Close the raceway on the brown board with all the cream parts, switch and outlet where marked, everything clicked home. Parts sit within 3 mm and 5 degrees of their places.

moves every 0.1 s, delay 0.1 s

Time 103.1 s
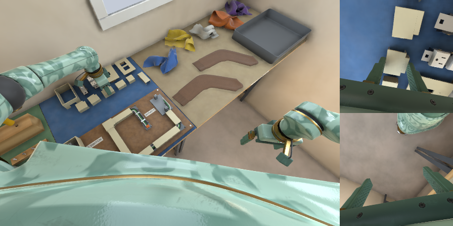C563 R583631282500600500401500514110e635548240 L420651358500600500439500579046e399568295

L514479475
L520478461
L526481451e474486483
L529484447
L530486446
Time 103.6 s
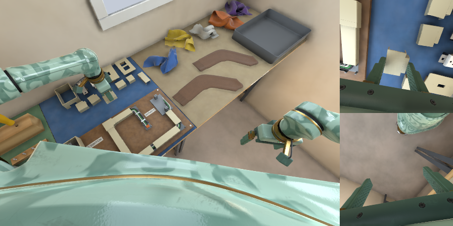C563 R583631282500600500401500514110e635548240 L430641341499600501439499579046e388562289

L529491445
L530497445
L530500444
L530500444
L530500445
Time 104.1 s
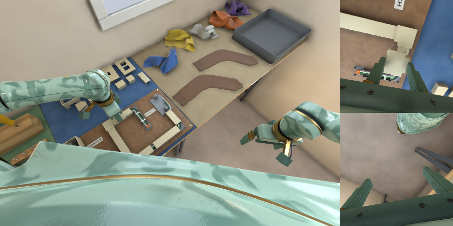C563 R583631282500600500401500514110e635548240 L445638313500600501439499579046e383561283

L530500445
L530500445
L529501447
L527503453
L523505460
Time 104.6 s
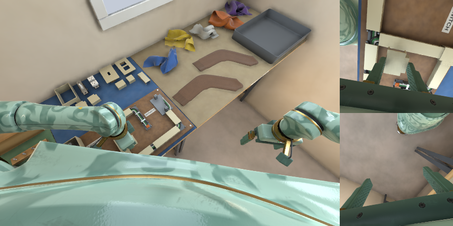C563 R583631282500600500401500514110e635548240 L461639285500600501439499579046e388571281

L516509471
L510511480
L504508489
hold
L500500500
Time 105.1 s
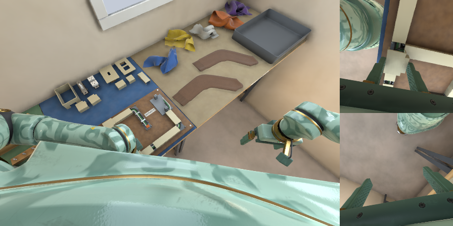C563 R583631282500600500401500514110e635548240 L467643273500600500439500579046e395580279

hold
L499500500500499500500
L496501497
L492502493500500499500
L489502491
L489502492
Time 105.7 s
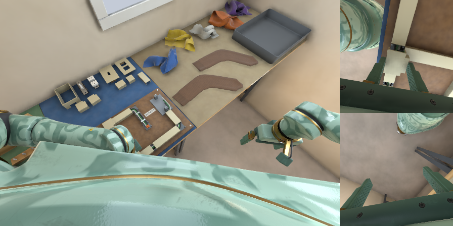C563 R583631282500600500401500514110e635548240 L465643272500600500438500579046e393579278

L493504495
L498508498
L500510500
L500510500
L500510500
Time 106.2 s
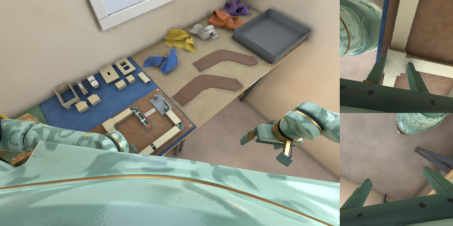C563 R583631282500600500401500514110e635548240 L462646270500600500438500579046e391579275

L500509500
L500509500
L500511499
L500512499
L499510499
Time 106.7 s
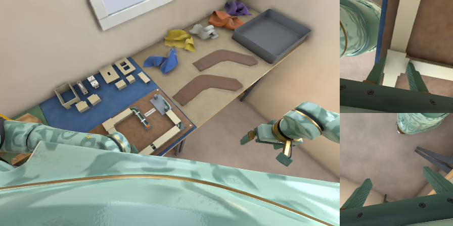C563 R583631283500600500401500514110e635548241 L462649270500600500438500579046e391580275

L499504499
L499499499
L499498499
hold
hold
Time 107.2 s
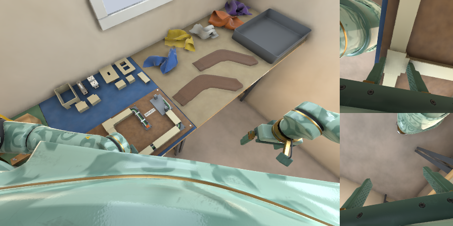C563 R583631282500600500401500514110e635548240 L462649270500600500438500579046e391580274

hold
L500498500500500500511
hold
hold
L499498500
L500495500
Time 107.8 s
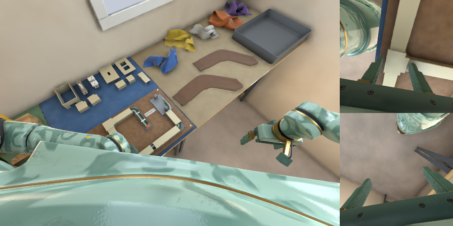C563 R583631282500600500401500514110e635548240 L462649270500600501438500579057e391580275

L499490502
L491487514
L481486530500500500503
L468490542500499500500
L460494549500498500500
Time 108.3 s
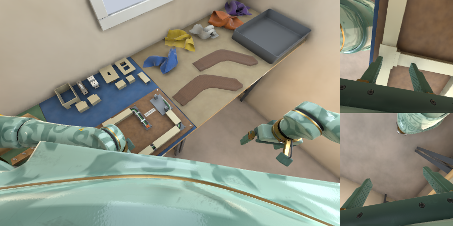C563 R583631282500600500401500514110e635548240 L459644276500600500438500579060e387574276

L457497553500498500500
L457499554
L458500554500499500500
L458500554500498501500
L458500554
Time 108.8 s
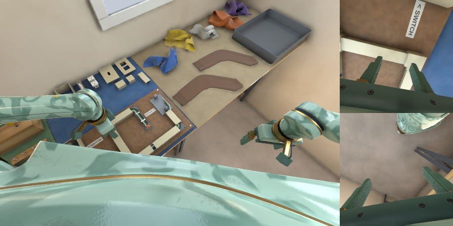C563 R583631282500600500401500514110e635548240 L437642303501600500436501577060e377558275

L459499554501499500500
L459499554501499500500
L459500553500498501500
L464503548
L469505540
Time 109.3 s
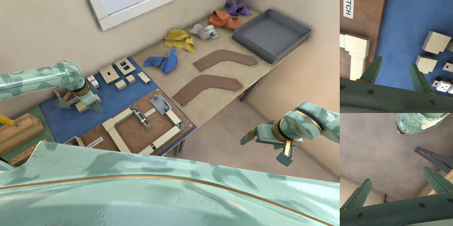C563 R583631282500600500401500514110e635548240 L415642332500600499434501575060e378555279

L477509529501499501500
L485510519
L493508509
hold
hold
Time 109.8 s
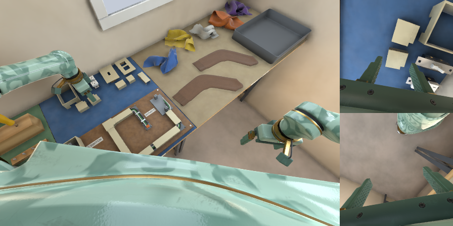C563 R583631282500600500401500514110e635548240 L405646346500600500432500574060e383559285

hold
L499505499e501499502
L499510499
L500512499
L500511499
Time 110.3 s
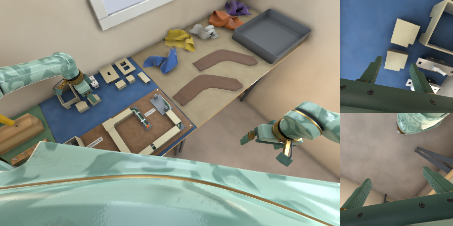C563 R583631282500600500401500514110e635548240 L404648346500600500432500574060e384559285

L500507500
L500504500
hold
L500500499500500500479
hold
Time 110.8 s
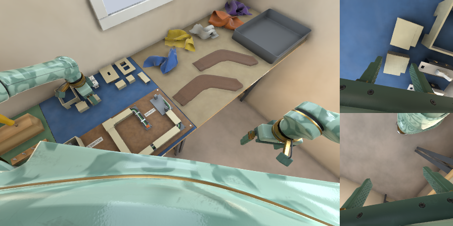C563 R583631282500600500401500514110e635548240 L404652346500600500432500574060e385561286

hold
hold
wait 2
L500486500500500500490
L502473499500499500500
L514471496500494500500
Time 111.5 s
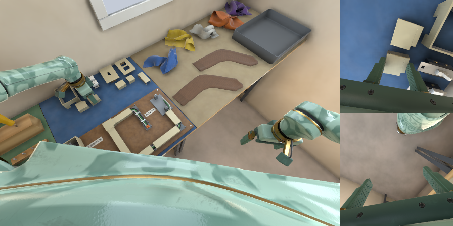C563 R583631282500600500401500514110e635548240 L404650346500600500433500574046e384560285

L529478490500488500500
L545484486500482500500
L554489483499478499500
L559492481499476499500
L560493480500476500500
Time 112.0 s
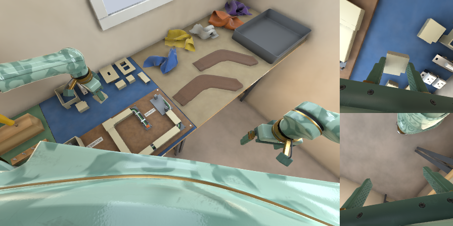C563 R583631282500600500401500514110e635548240 L421639340500600500417500555045e383557285

L560493480500476500500
L559494481500476499500
L559494481500475499500
L559493481500475499500e530507522
L559493481499475500500
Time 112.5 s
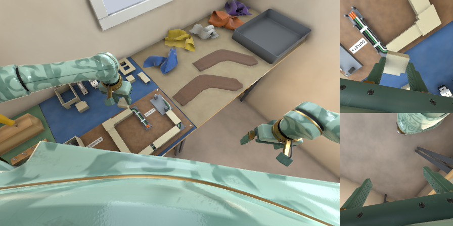C563 R583631282500600500401500514110e635548240 L452636330500600500401500515045e393562293

L559493481499476500500
L559495480500476499500
L559497480500475499500
L559499481500475500500
L557502482500476500500
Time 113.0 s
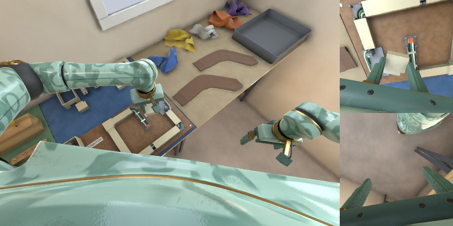C563 R583631282500600500401500514110e635548240 L484633320500600500404500471045e414566304

L549510484500480499500
L538519486500484499500
L526521490501488499500
L516518494501492499500
L507511498
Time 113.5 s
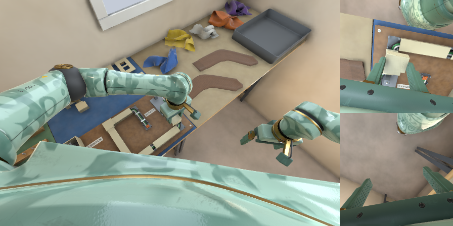C563 R583631282500600500401500514110e635548240 L507639312500600500419500441045e436572306

L502504499
L500501500500500500500
L499500500
L500500499
L503500496
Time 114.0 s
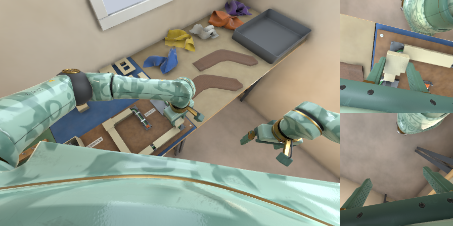C563 R583631282500600500401500514110e635548240 L509642312500600500421500439045e438574305

L506502492
L507503491
L507503491500499501500
L505504494
L502507498500500500500
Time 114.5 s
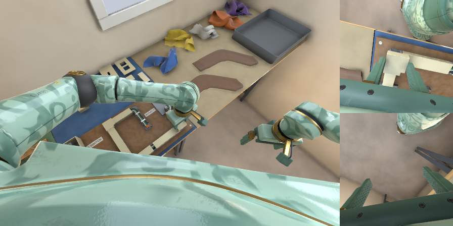C563 R583631282500600500401500514110e635548240 L512644308499600500422499438045e441575304

L500510500
L499510500
L499510499
L500509500
L500509500
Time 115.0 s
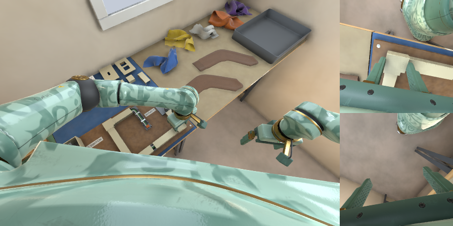C563 R583631282500600500401500514110e635548240 L512649308500600500421500438045e442577303

L499512500
L499513500
L499511500
L499505500
L499500500
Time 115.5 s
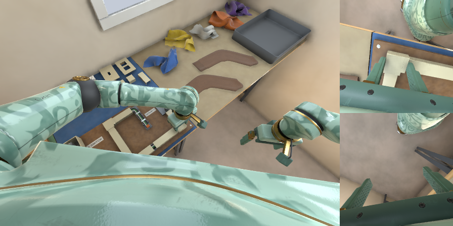C563 R583631283500600500401500514110e635548241 L512649308500600500421500438045e442578303

L500498500
hold
hold
hold
L500499500500500500512
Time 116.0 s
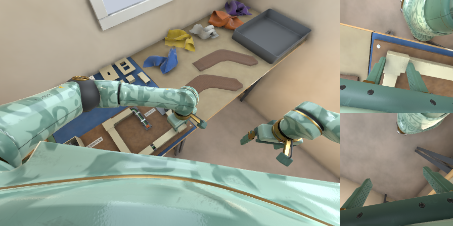C563 R583631282500600500401500514110e635548240 L512649308500600500421500438045e442578302

hold
hold
L500498499
L499495499
L499492500
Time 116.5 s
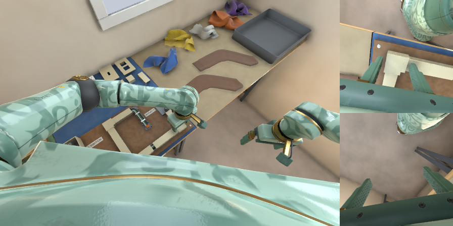C563 R583631282500600500401500514110e635548240 L512648308500600500421500438057e442577302

L500491500
L500491500
L500492500
L500494500
L500496499
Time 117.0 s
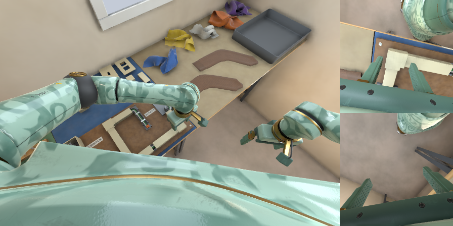C563 R583631282500600500401500514110e635548240 L512644308500600500421500438057e441575304

hold
hold
hold
L500500500 B501500495
B504499481
B508499463
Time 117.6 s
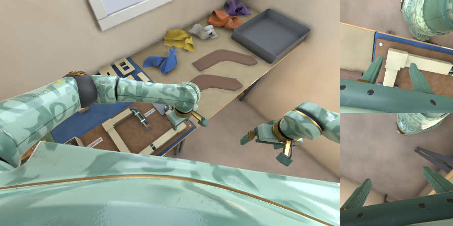C563 R583631282500600500401500514110e635548241 L512643308500600500421500438057e441575304

B511498449
B512498443
B511498447
B508499459
B504499478
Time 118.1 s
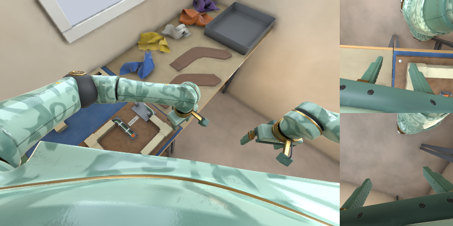C563 R583631282500600500401500514110e634548242 L512643308499600500421500438057e440575303

hold
hold
hold
hold
hold
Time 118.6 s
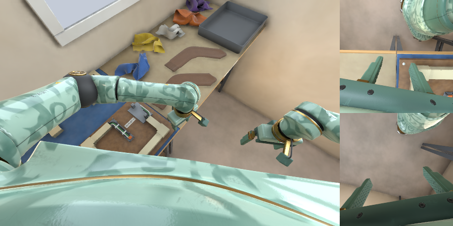C563 R583631282500600500401500514110e635548240 L512643308500600500421500438057e441575304

L487492508500499500500
L473485518500498500486
L460486528500497500500
L453491533500496500500
L450494535500495500500
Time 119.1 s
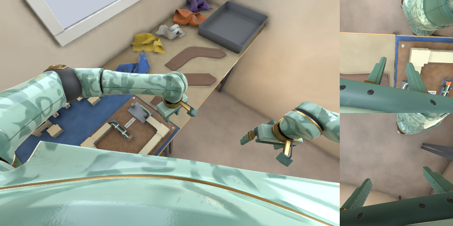C563 R583631282500600500401500514110e635548240 L500639316500600500423500436043e432571306

L449496535500495500500
L449498535500496500500
L449499535500496500500
L449500535500496501500
L449500535500495501500
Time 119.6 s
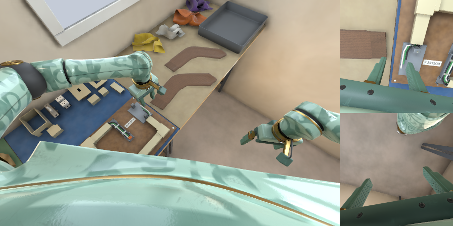C563 R583631282500600500401500514110e635548240 L474637335500600500429500430043e412566304

L450502535500495500500
L450504535500496500500
L450507535501496500500
L451510533501496500500
L456513529501496500500
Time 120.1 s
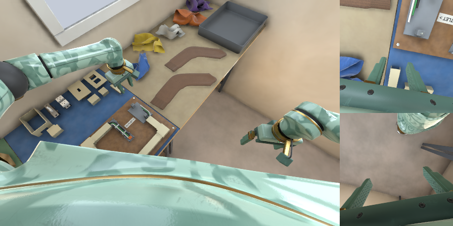C563 R583631282500600500401500514110e635548240 L447639354500600500435500424043e403563301

L464515525500497501500
L474515518500498501500
L483513512
L492508506501499500500
hold
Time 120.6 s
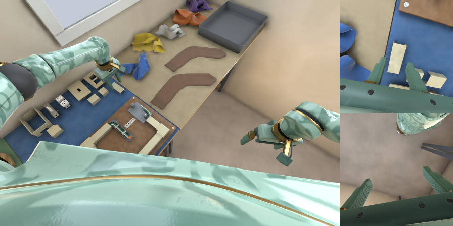C563 R583631282500600500401500514110e635548240 L432647364500600499438500422043e407565301

hold
hold
L500507499
L500515498
L501517498
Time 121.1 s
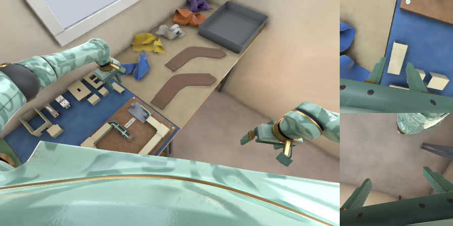C563 R583631282500600500401500514110e635548240 L432649364500600500438500421043e408566302

L501514499
L500509500
L500505500500500501480
hold
hold
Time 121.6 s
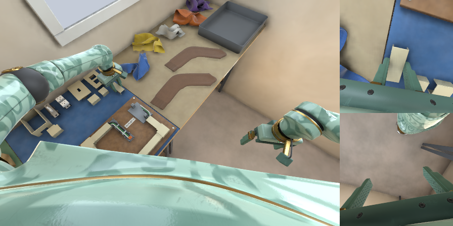C563 R583631282500600500401500514110e635548240 L432654364500600500438500421030e412569302

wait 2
L500500500501500500490
hold
L499500499500500500500
hold
L500499500
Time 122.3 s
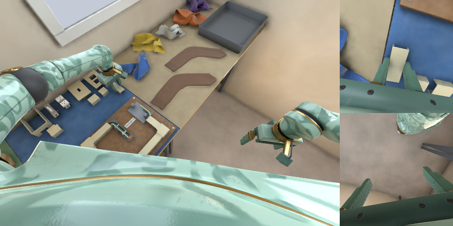C563 R583631282500600500401500514110e635548240 L432654364500600500438500421030e411569302

L500496500
L501490498
L504481489
L509473476
L514468462500501499500
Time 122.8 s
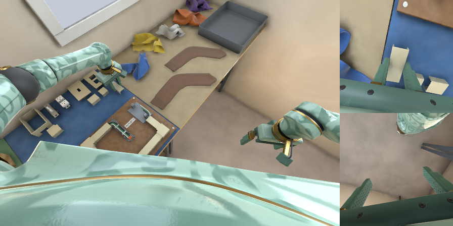C563 R583631282500600500401500514110e635548240 L433649361499600501438500421030e407567300

L518468452
L520473446499501500500
L521480443498501500500
L522490441
L522499442499501500500
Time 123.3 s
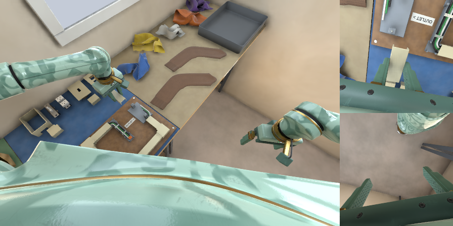C563 R583631282500600500401500514110e635548240 L443635335500600501437501422030e390560292

L519511449e496505492
L515520459
L511522472499501499500
L507519482
L504511490
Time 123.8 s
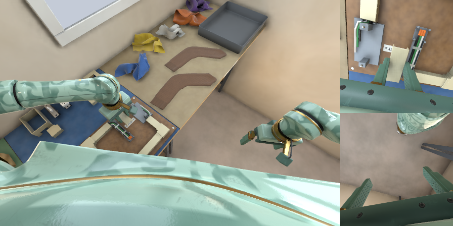C563 R583631282500600500401500514110e635548240 L451643314500600500436500423030e388563287

hold
hold
hold
hold
L492500491502500502500
L486501482504500505500
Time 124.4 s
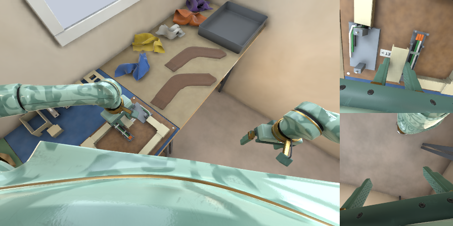C563 R583631282500600500401500514110e635548240 L451645312500600500436500423030e388565286

L486502480505501505500
L489503485503501503500
L494505493501500502500
L498507497
L501505499
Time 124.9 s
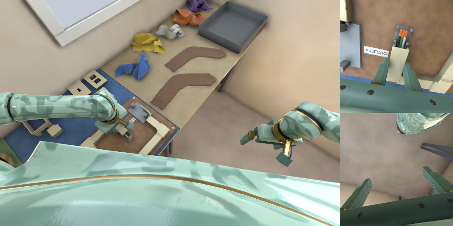C563 R583631282500600500401500514110e635548240 L446647305494600506435500424030e385565282

L502502498
L501505498498500497500
L500510499497500495500
L500512500497500496500
L500511501498500497500
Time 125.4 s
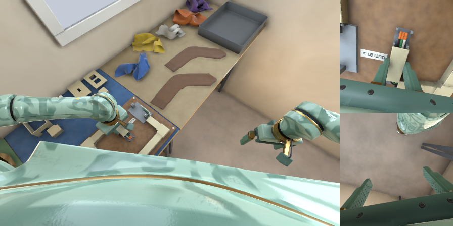C563 R583631282500600500401500514110e635548240 L446651304498600503435501424030e385566281

L500510501
L499513500
L500513500
L500512500
L500506500
L500501500
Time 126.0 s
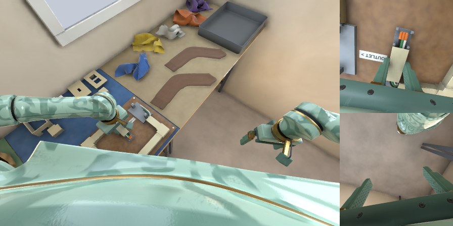C563 R583631283500600500401500514110e635548241 L446652305500600501435500424030e385566282

L500500500
hold
hold
hold
L500500500501500500511
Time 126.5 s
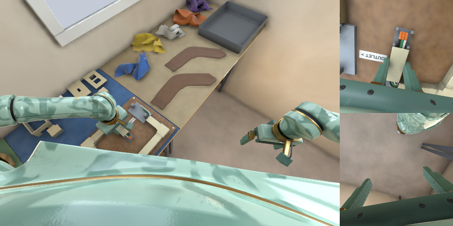C563 R583631282500600500401500514110e635548240 L446652305500600501435500424030e384566281

hold
hold
L500498500
L500490500500500500500
L498483501
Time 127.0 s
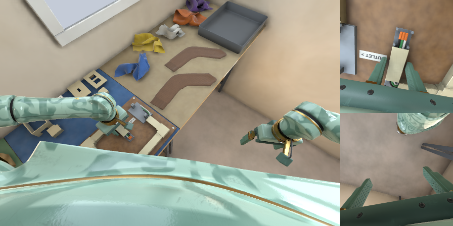C563 R583631282500600500401500514110e635548240 L446651305500600501435501424041e384566281

L485479505
L470480509
L454485513
L443491516
L438495518
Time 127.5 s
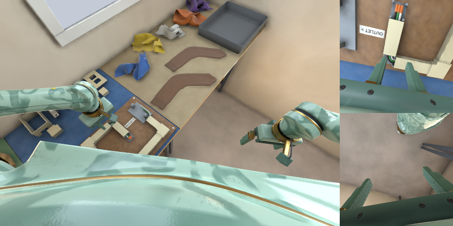C563 R583631282500600500401500514110e635548240 L431642309500600501435501424041e377557277

L438496518
L438497518
L438497518
L437497518
L437496518
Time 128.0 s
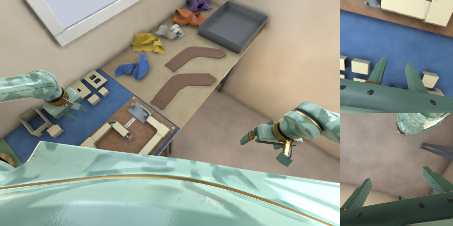C563 R583631282500600500401500514110e635548240 L399640319500600501436501423041e369545267

L438496518
L440497517
L446500515499500501500
L453503513
L466506510
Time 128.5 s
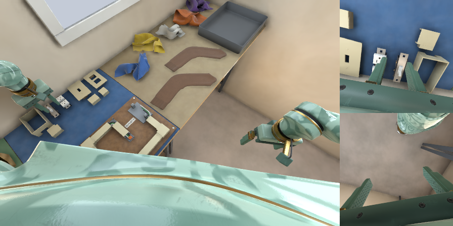C563 R583631282500600500401500514110e635548240 L368640328500600500436500423041e368544267

L477509507
L489507503
hold
L500500500
hold
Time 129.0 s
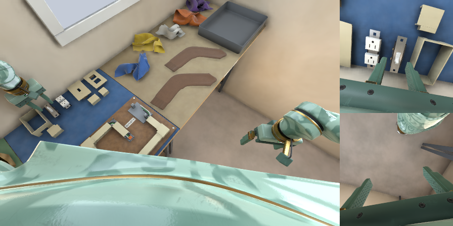C563 R583631282500600500401500514110e635548240 L359642330500600500436500423041e371548270

hold
L500510498e502502504
L500520496
L501523497
L501521498
L500514499
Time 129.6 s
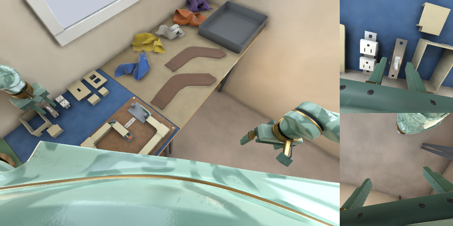C563 R583631282500600500401500514110e635548240 L359649330500600500436500423041e372551272

L500508500500500500480
L500503500
hold
hold
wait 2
L500496500500500500490
